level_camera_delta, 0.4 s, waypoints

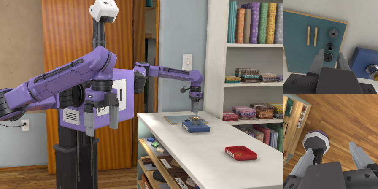R -120 273 953, 0 100 0, -61 0 -80, 94. L 334 431 1919, 0 100 0, 18 0 -98, 36. Base. Camera 506, 0 17 99, 100 -1 0

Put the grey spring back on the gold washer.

R500500499 L500554502500499500500 B500500500
